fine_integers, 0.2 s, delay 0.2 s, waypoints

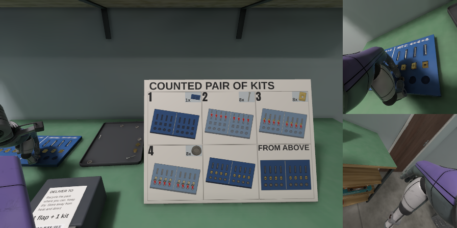R 332 -398 239, 18 0 -98, 98 0 18, 96, tips 15 -12 123, 21 106 124, 4 106 125, -13 107 122. L 171 649 13, 1 3 -100, -27 -96 -3, 2, tips 18 -34 106, 19 -58 108, 6 -44 64, -10 -42 57. Base. Head 45 27. Camera 194 65 369, 63 63 -45, 71 -71 0
33212,-39784,23917,21255,21331,1877,9600,1504,-1208,12305,2108,10569,12422,397,10637,12531,-1253,10676,12160,17125,64863,1297,-30790,4258,-48,241,1787,-3360,10637,1865,-5763,10788,621,-4439,6447,-975,-4208,5712,0,0,0,7868,4630

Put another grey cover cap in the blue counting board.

33207,-39825,23889,21256,21330,1874,9600,1492,-1200,12307,2113,10562,12425,393,10631,12533,-1256,10666,12164,17020,64854,1110,-30752,4427,-36,0,1779,-3642,10429,1938,-5511,10535,622,-4448,6449,-971,-4080,5814,-62,21,4,7822,4647
